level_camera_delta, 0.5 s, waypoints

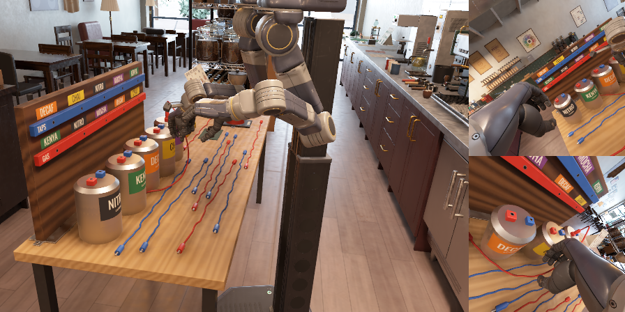R -194 516 1455, 6 99 11, -66 -4 75, 30, tips 15 25 125, 21 69 126, 4 69 125, -13 70 121, -27 71 110. L -81 339 992, -41 88 25, 82 47 -31, 26, tips 15 -26 125, 21 -67 125, 4 -68 125, -12 -68 121, -28 -70 109. Base. Camera 734, 2 37 93, 100 -4 0

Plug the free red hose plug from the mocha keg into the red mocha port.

R494655514518474477501t500500500i500500500m500500500r500500500l500500500 L500500500500500500501t500501500i500500500m500500499r500500500l500499500 B500500500
